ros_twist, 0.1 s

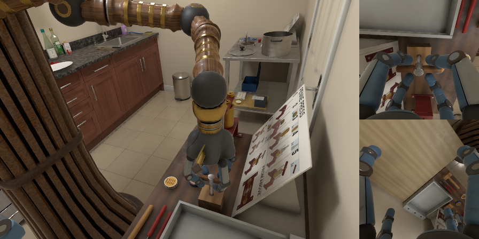R 550 -435 368, 0 0 -100, 0 100 0, 195, tips 0 -110 179, 109 0 179, 0 109 179, -109 0 179. L 668 50 112, 0 0 -100, -66 -75 0, 44, tips 0 32 178, 32 0 179, -1 -32 179, -32 0 179. Camera 809 -354 590, -41 74 -53, 90 43 -10

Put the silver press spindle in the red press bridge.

right_twist: {linear: {x: 0.000, y: 0.000, z: 0.000}, angular: {x: 0.00, y: 0.00, z: 0.00}}
right_gripper: {position: 0.195}
right_thumb: {thumb_x: 0.000, thumb_y: 0.000, thumb_z: 0.000}
right_index: {index_x: 0.000, index_y: 0.000, index_z: 0.000}
right_middle: {middle_x: 0.000, middle_y: 0.000, middle_z: 0.000}
right_ring: {ring_x: 0.000, ring_y: 0.000, ring_z: 0.000}
left_twist: {linear: {x: 0.000, y: 0.000, z: 0.000}, angular: {x: 0.00, y: 0.00, z: 0.00}}
left_gripper: {position: 0.024}
left_thumb: {thumb_x: 0.000, thumb_y: -0.035, thumb_z: 0.000}
left_index: {index_x: -0.038, index_y: 0.000, index_z: 0.001}
left_middle: {middle_x: -0.004, middle_y: 0.038, middle_z: 0.001}
left_ring: {ring_x: 0.033, ring_y: 0.000, ring_z: 0.000}
